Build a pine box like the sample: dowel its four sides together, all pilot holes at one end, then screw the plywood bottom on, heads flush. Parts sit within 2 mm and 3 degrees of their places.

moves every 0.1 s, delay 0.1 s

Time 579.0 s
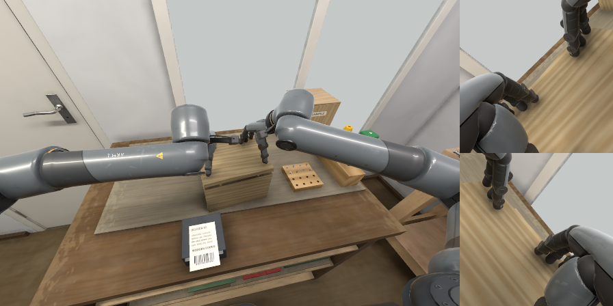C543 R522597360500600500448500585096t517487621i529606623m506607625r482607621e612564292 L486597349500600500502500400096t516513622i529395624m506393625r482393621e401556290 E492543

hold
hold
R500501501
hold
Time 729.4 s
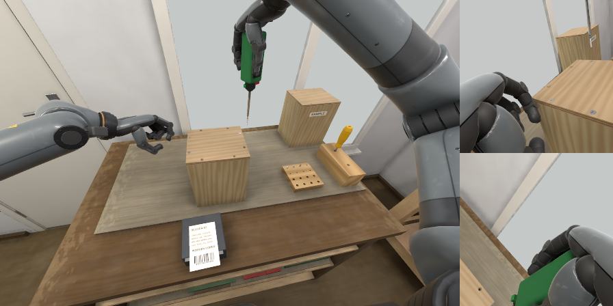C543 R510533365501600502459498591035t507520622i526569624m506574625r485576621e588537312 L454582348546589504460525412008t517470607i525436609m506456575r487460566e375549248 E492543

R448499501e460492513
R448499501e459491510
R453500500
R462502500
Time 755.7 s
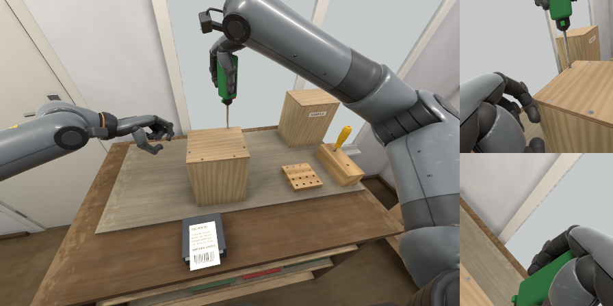C543 R497545370499600504457496590035t507520622i525568624m506574624r485576621e582543316 L454582348546588504460526412008t517470607i525436609m506456575r487460566e375549249 E492543

hold
hold
hold
R501516504
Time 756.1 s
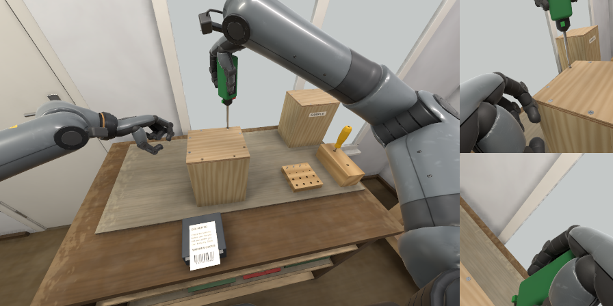C543 R497545370499600504457496590035t506520622i525568624m506574624r485576621e582543316 L454582348546588504460526412008t517470607i525436609m506456575r487460566e375549249 E492543

hold
R500516503
hold
R500516503
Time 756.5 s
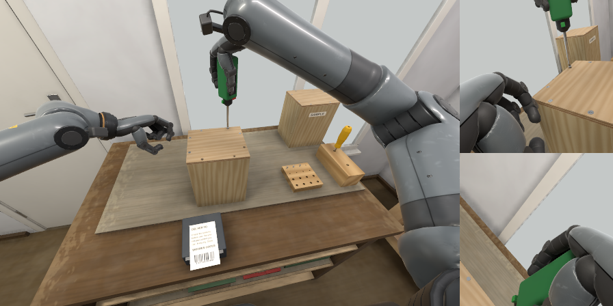C543 R497546370499600504457496590035t506520622i525568624m506574624r485576621e582543316 L454582348546588504460526412008t517470607i525436609m506456575r487460566e375549249 E492543

hold
R500516503
hold
R501516504
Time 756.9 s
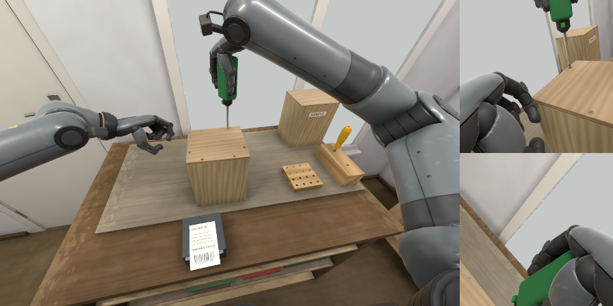C543 R497546370499600504457496590035t506520622i525568624m506574624r485576621e582543316 L454582348546588504460526412008t517470607i525436609m506456575r487460566e375549249 E492543

R501517504
hold
R500517503
hold
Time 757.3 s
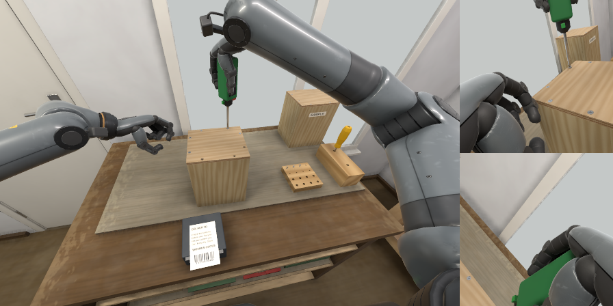C543 R497546370499600504457496590035t506520622i525568624m506574624r485576621e582544316 L454582348546588504460526412008t517470607i525436609m506456575r487460566e375549249 E492543

hold
R500517504
hold
hold
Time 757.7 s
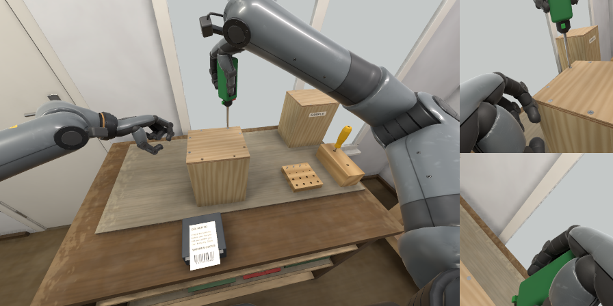C543 R497546370499600504457496590035t506520622i525568624m506574624r485576621e582544316 L454582348546588504460526412008t517470607i525436609m506456575r487460566e375549249 E492543

hold
hold
hold
hold
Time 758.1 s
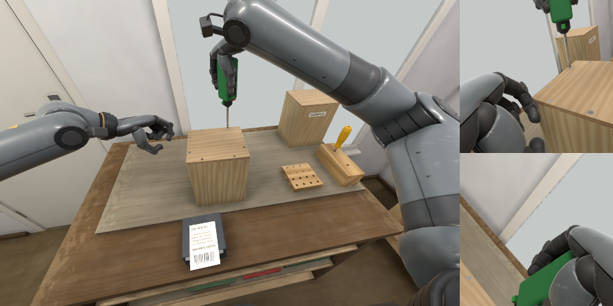C543 R497547370499600504457496590035t506520622i525568624m506574624r485576621e582544316 L454582348546588504460526412008t517470607i525436609m506456575r487460566e375549249 E492543

hold
hold
hold
hold
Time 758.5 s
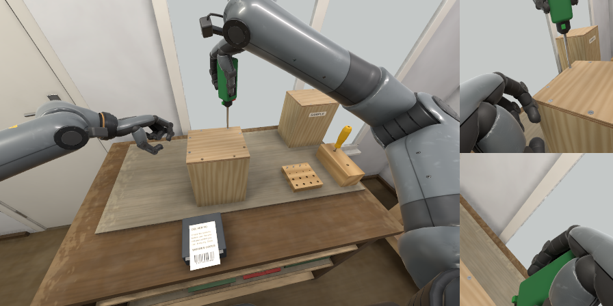C543 R497547370499600504457496590035t506520622i525568624m506574624r485576621e582544316 L454582348546588504460526412008t517470607i525436609m506456575r487460566e375549249 E492543

R500507502
R500499501
R500489501
R501479499
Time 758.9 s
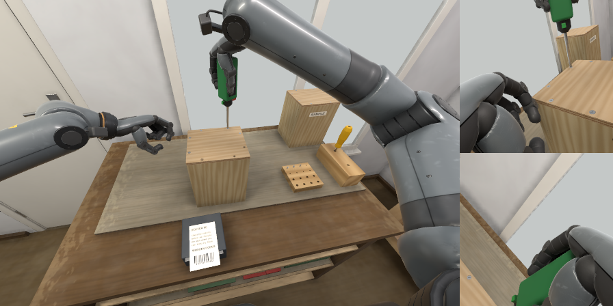C543 R497546369500600502458498591035t507520622i526569624m506574624r485576621e582543315 L454582348546588504460525412008t517470607i525436609m506456575r487460566e375549247 E492543

R506476497
R514480498
R530489501
R544496503t511548480
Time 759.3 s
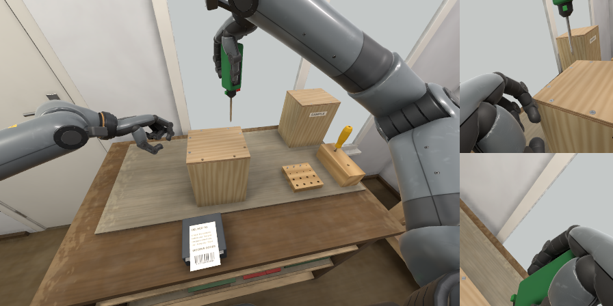C543 R501538369499600502458498591035t509520623i526569624m506574624r485575621e582540315 L454582348547588504460525412008t517470607i525436609m506456575r487460566e376549248 E492543

R553500504e536504481
R555499503e537502477
R555498502
R553498502
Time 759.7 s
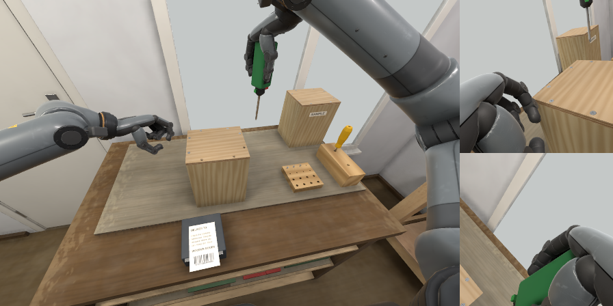C543 R524538371499600502458498591035t508520623i526569624m506574624r485575621e596541307 L454582348546588504460525412008t517470607i525436609m506456575r487460566e375549247 E492543

R553499503
R554499503
R553500503
R552502502t510548480
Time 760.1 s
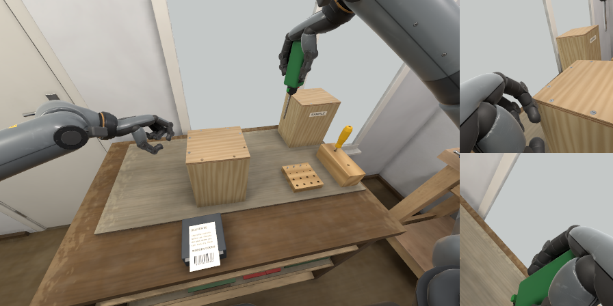C543 R547538372499600502458498591035t508520622i526569624m506574624r485575621e608542297 L454582348547588504460525412008t517470607i525436609m506456575r487460566e375549247 E492543

R544510501
R535518501
R525530501e515500475
R518540501
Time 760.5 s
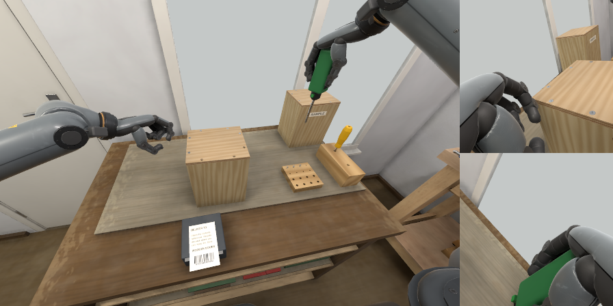C543 R565544373499600502458498591035t507520622i526569624m506574624r485576621e616543286 L454582348546588504460525412008t517470607i525436609m506456575r487460566e375549248 E492543

R513548501
R511551500
R510552500
R510551500
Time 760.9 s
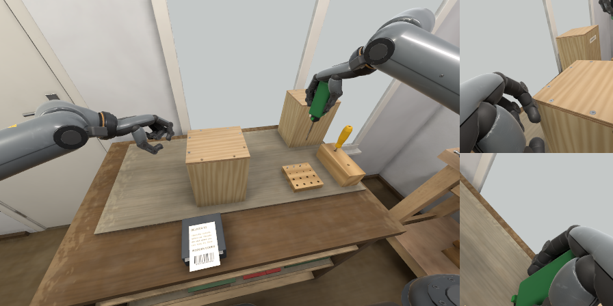C543 R571565373499600502458498591035t507520622i526569624m506574624r485576621e621544276 L454582348546588504460525412008t517470607i525436609m506456575r487460566e375549248 E492543

R509550500
R508547500
R505537500
R502527499
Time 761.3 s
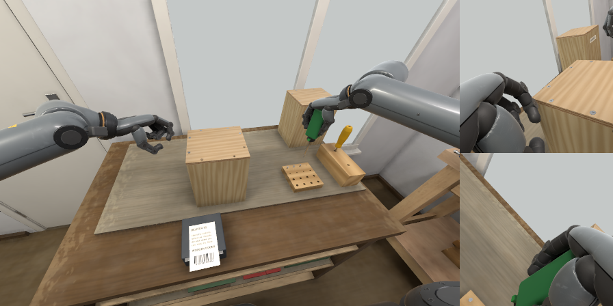C543 R574586374499600502458498591035t507520622i525569624m506574624r485576621e624545270 L454582348546588504460525412008t517470607i525436609m506456575r487460566e375549248 E492543

R500514499e500501500
Re500497499
Rt510547480
hold
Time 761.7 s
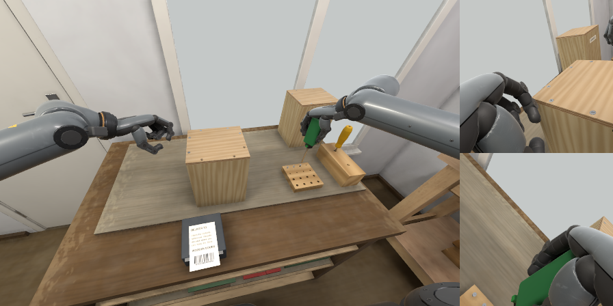C543 R575592374499600502458498591035t507520622i525569624m506574624r485576621e624546270 L454582348546588504460525412008t517470607i525436609m506456575r487460566e375549248 E492543

hold
R501502500
R501506500
R500508499
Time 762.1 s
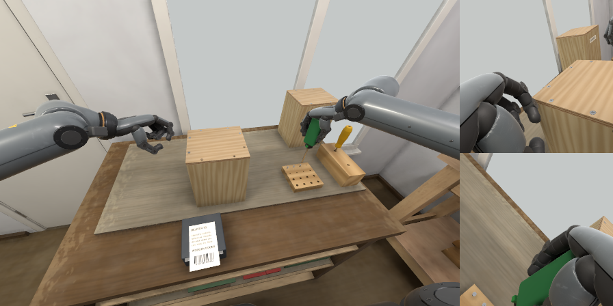C543 R575593374500600502458498591035t506520622i525568624m506574624r485576621e624546270 L454582348546588504460525412008t517470607i525436609m506456575r487460566e375549248 E492543

R499507499
R499506499
R500505500
R500506499
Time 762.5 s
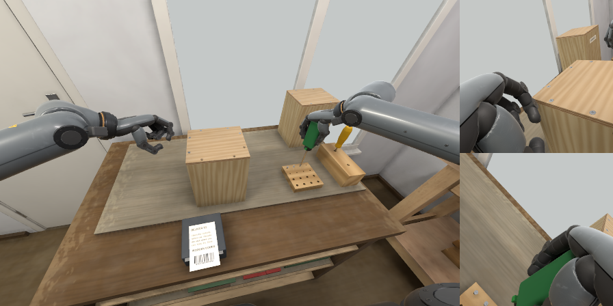C543 R575595374500600502458498591035t506520622i525568624m506574624r485576621e624547270 L454582348546588504460525412008t517470607i525436609m506456575r487460566e375549248 E492543

R500507499
R501507500
R501505500
R501496500
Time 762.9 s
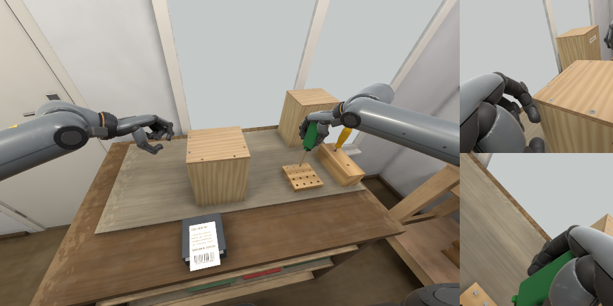C543 R575596374500600503458497591035t506520622i525568624m506574624r485576621e624548270 L454582348547588504460525412008t517470607i525436609m506456575r487460566e375549248 E492543

R501487499
R500475500
R499466499
R498457499
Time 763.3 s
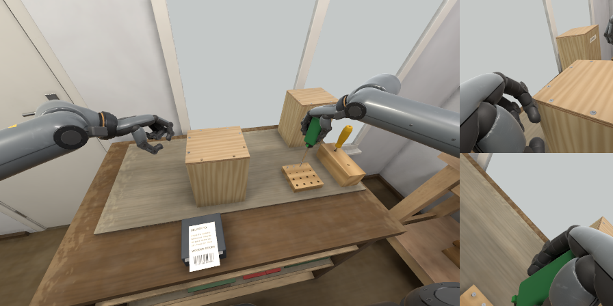C543 R575590374499600502458498591035t506520622i525568624m506574624r485576621e624546269 L454582348546588504460525412008t517470607i525436609m506456575r487460566e375549247 E492543

R497449498
R493446497
R489446495
R487447494
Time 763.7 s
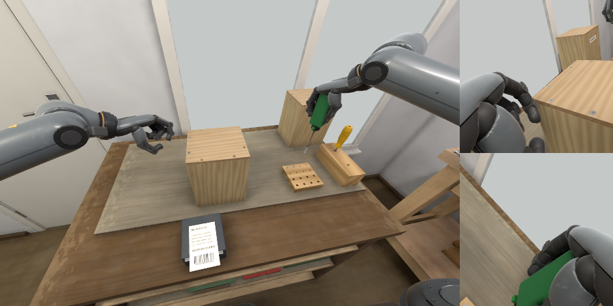C543 R573569373499600502458498591035t506520622i525568624m506574624r485576621e623543271 L454582348546588504460525412008t517470607i525436609m506456575r487460566e375549248 E492543

R486446493
R486447493
R485449493
R480456492
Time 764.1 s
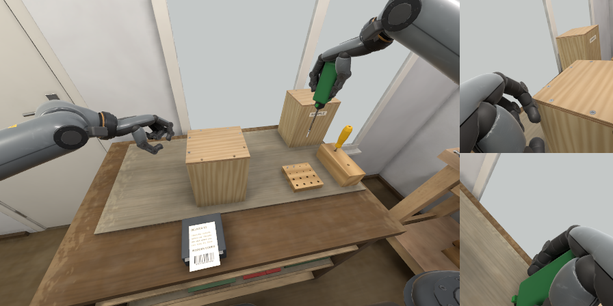C543 R567546370499600502458498591035t506520622i525568624m506574624r485576621e620542279 L454582348546588504460525412008t517470607i525436609m506456575r487460566e375549248 E492543

R474465489
R467476485
R460486482
R454493480e490495513
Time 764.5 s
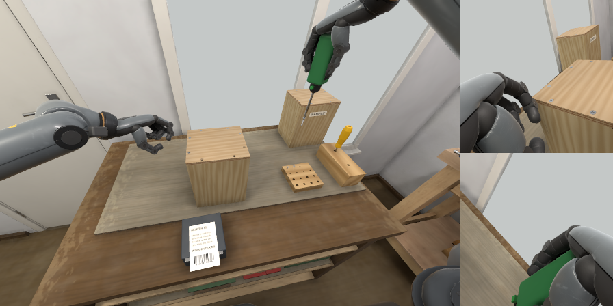C543 R555533365499600502459498591035t506520622i525568624m506574624r485576621e615540288 L454582348546589504460525412008t517470607i525436609m506456575r487460566e375549248 E492543

R452497479
R451499478
R450500478
R451499478
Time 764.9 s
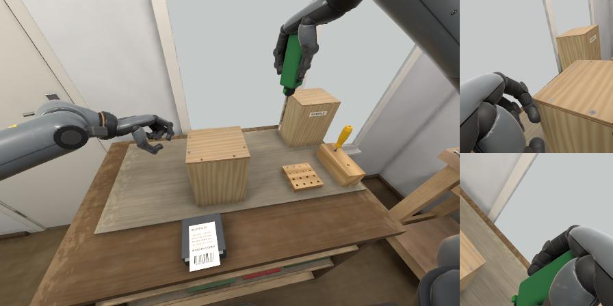C543 R534533356499600502459498591035t506520622i525568624m506574624r485576621e609539295 L454582348546588504460525412008t517470607i525436609m506456575r487460566e375549248 E492543

R451499478t510547481
R451499478
R450499478
R450499478
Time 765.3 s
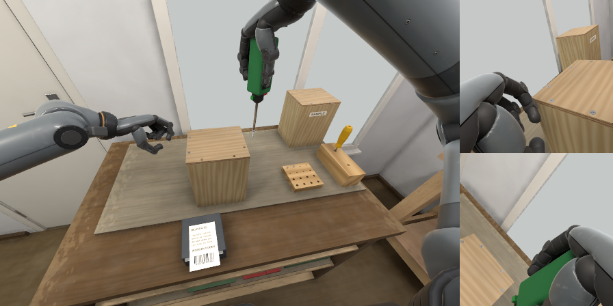C543 R513533347499600502459498591035t505520622i525568624m506574624r485576621e599537304 L454582348546589504460525412008t517470607i525436609m506456575r487460566e375549248 E492543

R451499478
R451499478
R452499479e466481510
R460501482e475477503
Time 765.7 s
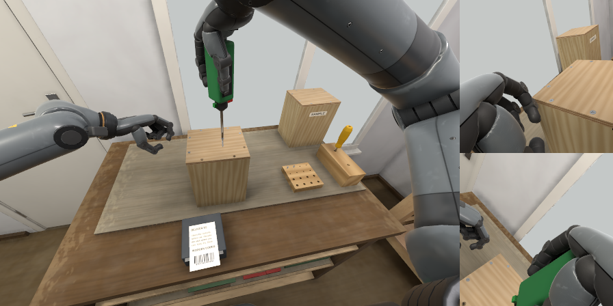C543 R491533337499600502458498591035t505520622i525568624m506574624r485576621e583532313 L454582348546589504460525412008t517470607i525436609m506456575r487460566e375549248 E492543

R470503486e481485502
R483507491e490496502
R494510497e498504502
R500507500e501504501
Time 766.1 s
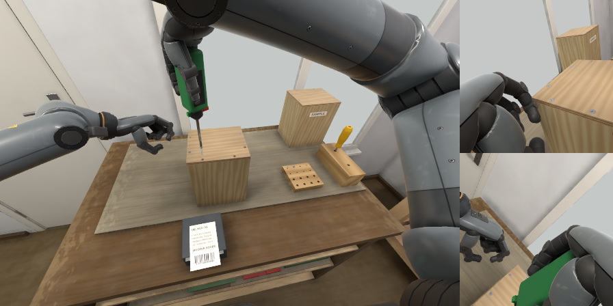C543 R480535332499600502459498591035t505520622i525568624m506574624r485576621e574526314 L454582348547588504460525412008t517470607i525436609m506456575r487460566e376549248 E492543

hold
hold
hold
R499500498
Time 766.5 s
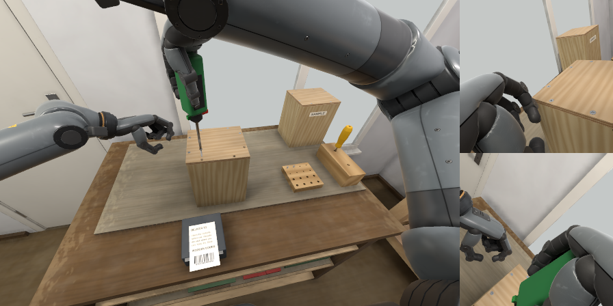C543 R480537332499600502458498591035t505520622i525568624m506574624r485576621e574527314 L454582348546588504460525412008t517470607i525436609m506456575r487460566e375549248 E492543

R499501498
R500502499
R501503499
R501504499
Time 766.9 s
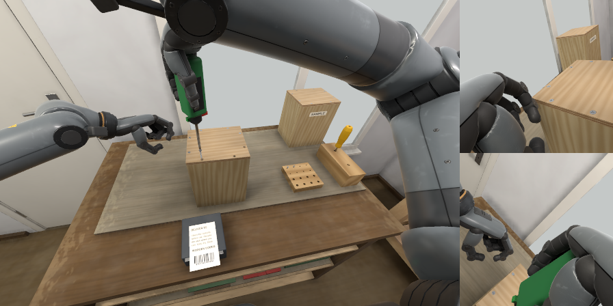C543 R480538332499600502458498591035t505520622i525568624m506574624r485576621e574527315 L454582348546588504460525412008t517470607i525436609m506456575r487460566e375549248 E492543

R500504500
R500504500
R500505500
R500505500
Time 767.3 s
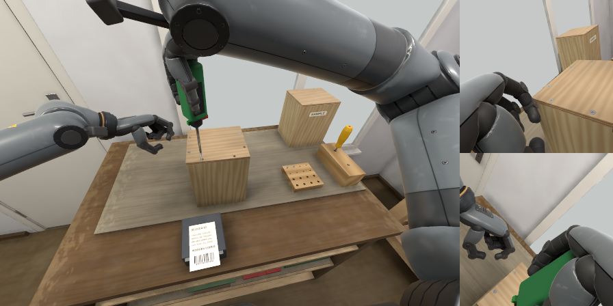C543 R480540332499600502458498591035t505520622i525568624m506574624r485576621e575529315 L454582348546588504460525412008t517470607i525436609m506456575r487460566e375549248 E492543

R500504499
hold
hold
R500500500
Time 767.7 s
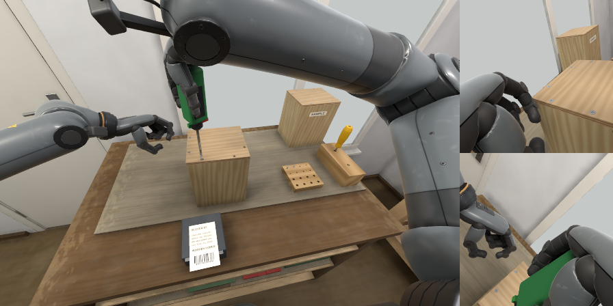C543 R480542332499600502458498591035t505520622i525568624m506574624r485576621e575530315 L454582348546588504460525412008t517470607i525436609m506456575r487460566e375549248 E492543

hold
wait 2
R501501500
R501504500
R501506500
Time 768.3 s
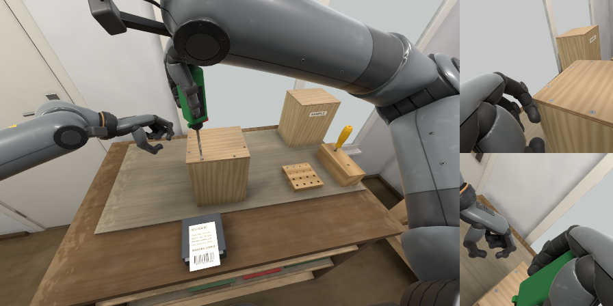C543 R480542332499600502458498591035t505520622i525568624m506574624r485576621e575530315 L454582348546588504460525412008t517470607i525436609m506456575r487460566e375549248 E492543

R500508500
R500509501
R500511501
R500512501
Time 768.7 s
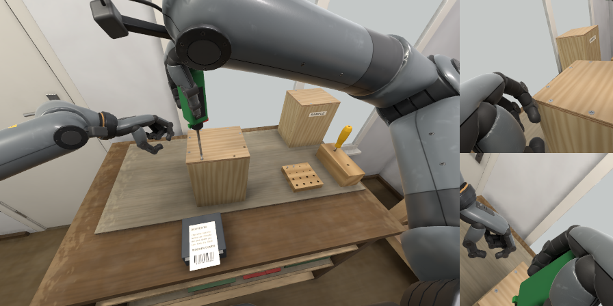C543 R480542332499600503458497591034t504520622i525568624m506574624r485577621e575530316 L454582348546588504460525412008t517470607i525436609m506456575r487460566e375549248 E492543

R500513501t517548480r501493499
R500514502
R500515502
R500515502
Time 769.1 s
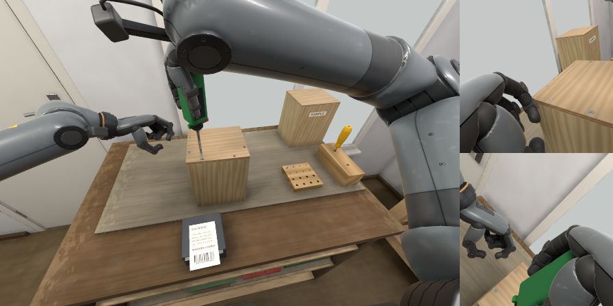C543 R480542333499600504458496591035t506520622i525568624m506574624r485576621e576530316 L454582348546588504460525412008t517470607i525436609m506456575r487460566e375549249 E492543

R500515502
hold
hold
hold
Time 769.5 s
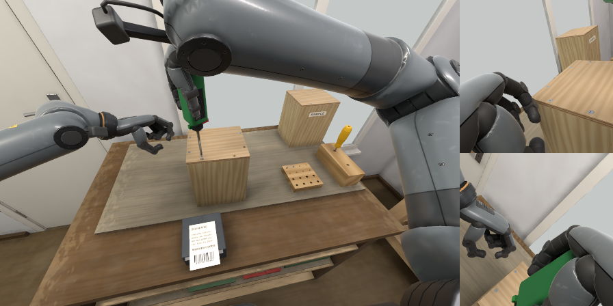C543 R480543333499600504458496591035t506520622i525568624m506574624r485576621e576530316 L454582348546588504460525412008t517470607i525436609m506456575r487460566e375549249 E492543

hold
hold
hold
hold
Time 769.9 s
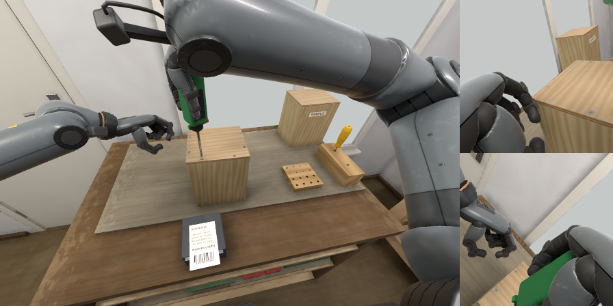C543 R480543332499600504458496591035t506520622i525568624m506574624r485576621e576531316 L454582348546588504460525412008t517470607i525436609m506456575r487460566e375549248 E492543

hold
hold
hold
hold
